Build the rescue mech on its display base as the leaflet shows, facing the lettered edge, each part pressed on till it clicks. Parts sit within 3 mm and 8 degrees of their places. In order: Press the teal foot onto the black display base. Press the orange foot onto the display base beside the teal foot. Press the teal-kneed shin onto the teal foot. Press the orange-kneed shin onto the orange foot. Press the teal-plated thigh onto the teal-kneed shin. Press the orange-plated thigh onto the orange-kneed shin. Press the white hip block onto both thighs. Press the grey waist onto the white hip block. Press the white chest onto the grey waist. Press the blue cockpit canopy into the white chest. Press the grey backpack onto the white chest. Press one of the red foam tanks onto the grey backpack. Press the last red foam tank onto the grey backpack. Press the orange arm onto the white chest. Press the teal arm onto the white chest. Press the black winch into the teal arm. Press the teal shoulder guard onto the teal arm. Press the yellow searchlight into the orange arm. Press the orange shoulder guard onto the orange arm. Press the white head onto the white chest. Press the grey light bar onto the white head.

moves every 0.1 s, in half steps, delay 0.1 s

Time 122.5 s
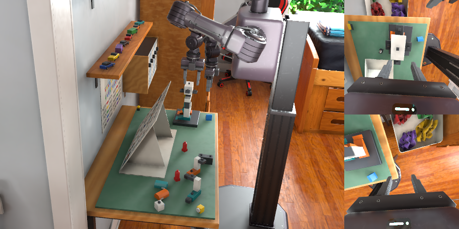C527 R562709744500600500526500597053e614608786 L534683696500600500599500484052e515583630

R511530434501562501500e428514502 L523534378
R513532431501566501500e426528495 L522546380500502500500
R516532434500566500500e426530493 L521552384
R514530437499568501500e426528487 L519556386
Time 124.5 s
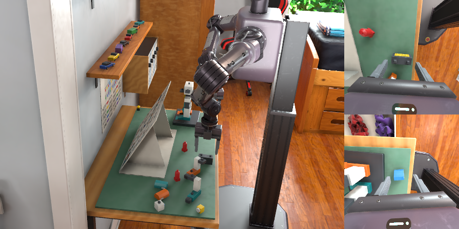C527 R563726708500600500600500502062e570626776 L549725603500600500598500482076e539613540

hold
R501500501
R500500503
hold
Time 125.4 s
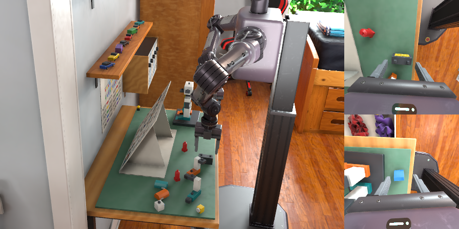C527 R563727708500600500600500502062e570626776 L549725603500600500598500482076e539613540

R501530501
R501534501
R499530501
R497524500
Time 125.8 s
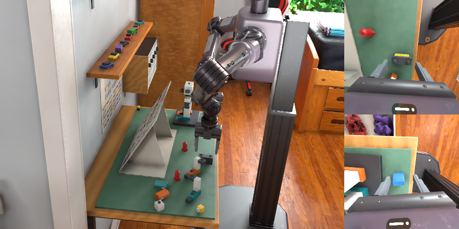C527 R563734708501600500600499501062e571629775 L549725603500600500598500482076e539613540

R496518499
R493510499499500501495
R493504499
R496502502
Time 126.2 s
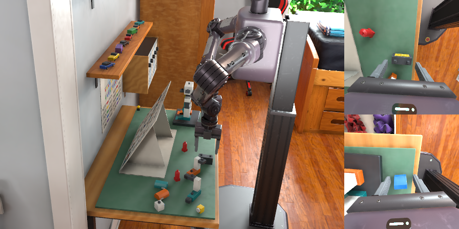C527 R562737708500600500600500502062e570631774 L549725603500600500598500482076e539613540

hold
R500500500500500500495
hold
R503500500501500501495
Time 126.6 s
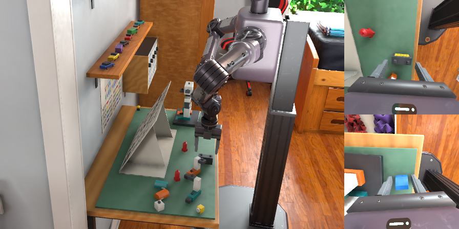C527 R561737708500600500600500502052e570631774 L549725603500600500598500482076e539613540

hold
R503498500500500500495
hold
R500500500500500500495
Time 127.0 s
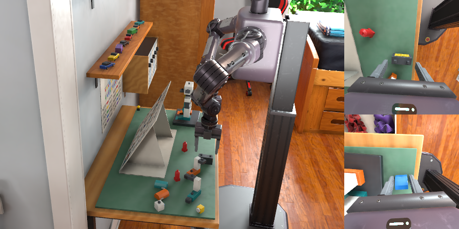C527 R561737708500600500600500502042e570631774 L549725603500600500598500482076e539613540

hold
R501500501500500500495
hold
R501498501500500500495
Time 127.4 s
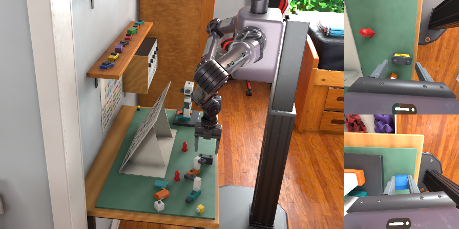C527 R561738708500600500600500502032e570631774 L549725603500600500598500482076e539613540

hold
hold
R508496500
R516490501500498500500
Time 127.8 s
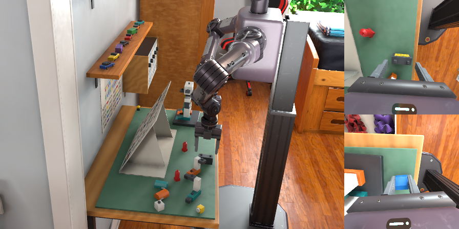C527 R561737708500600500600500502031e570631774 L549725603500600500598500482076e539613540

R524490503500488500500
R533488505500474500500e509486511
R536478514500462500500e517476518
R528462523500456500500e527466524
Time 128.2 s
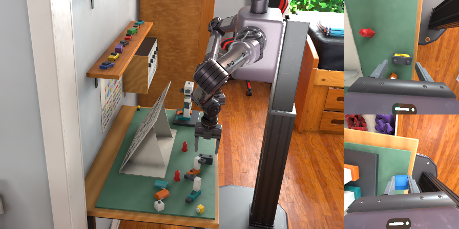C527 R567735709500600500599500515031e572629776 L549724603500600500598500482076e539613540

R507436531500452500500e531448528
R481414536500452500500e530434527
R461402537500458500500 L501500499
R448396534501462499500
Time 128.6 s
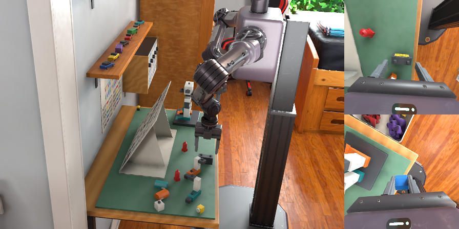C527 R566719716500600500587500549031e579618782 L549725604500600500598500482076e539613540

R439394529501462499500
R435396525501464499500
R430398521500464500500e491444498 Le497500503
R426400511500462500500e472426486
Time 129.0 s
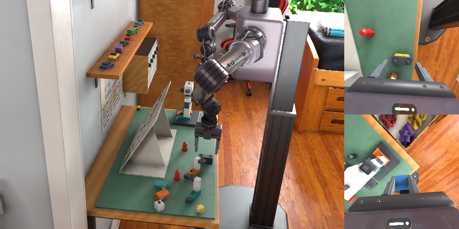C527 R552696722500600500570500572031e583606784 L549725603500600500598500482076e539613540

R420406496500460500500e453410474
R418414480500458500500e443408462
R420438463501458501500e431418448
R428468449501458501500
